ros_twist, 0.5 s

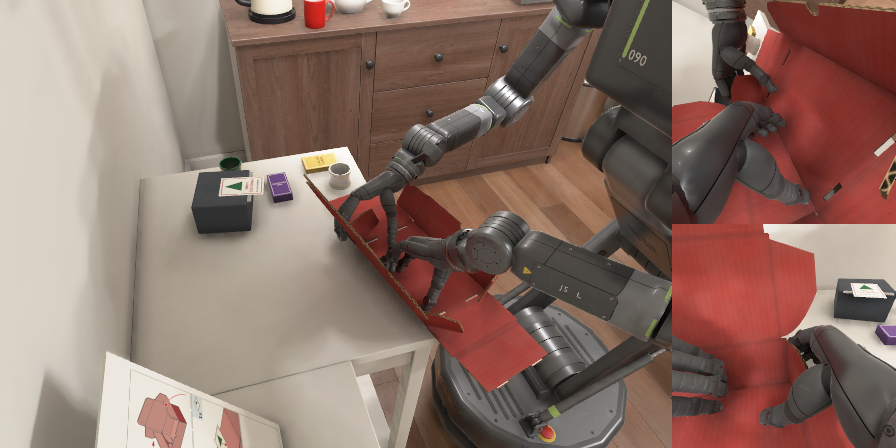R 500 -85 813, 27 62 -73, 96 -21 18, 82, tips 15 -2 125, 21 95 125, 4 95 125, -13 95 122, -28 96 106. L 461 48 803, 37 4 -93, -10 100 1, 89, tips 15 5 124, 21 -98 126, 4 -98 125, -13 -99 122, -28 -99 105. Base. Camera 736 518 1444, -20 -71 -68, -96 27 0

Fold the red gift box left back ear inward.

right_twist: {linear: {x: 0.004, y: -0.017, z: -0.003}, angular: {x: 0.07, y: 0.11, z: 0.07}}
right_gripper: {position: 0.089}
right_thumb: {thumb_x: 0.001, thumb_y: -0.006, thumb_z: 0.000}
right_index: {index_x: 0.000, index_y: 0.008, index_z: 0.000}
right_middle: {middle_x: 0.000, middle_y: 0.009, middle_z: 0.000}
right_ring: {ring_x: 0.000, ring_y: 0.006, ring_z: 0.000}
right_little: {little_x: 0.001, little_y: 0.006, little_z: -0.002}
left_twist: {linear: {x: 0.038, y: -0.008, z: -0.001}, angular: {x: 0.00, y: 0.00, z: -0.22}}
left_gripper: {position: 0.089}
left_thumb: {thumb_x: 0.000, thumb_y: 0.000, thumb_z: 0.000}
left_index: {index_x: 0.000, index_y: 0.000, index_z: 0.000}
left_middle: {middle_x: 0.000, middle_y: 0.000, middle_z: 0.000}
left_ring: {ring_x: 0.000, ring_y: 0.000, ring_z: 0.000}
left_little: {little_x: 0.000, little_y: 0.000, little_z: 0.000}
cmd_vel: {linear: {x: 0.000, y: 0.000}, angular: {z: 0.000}}
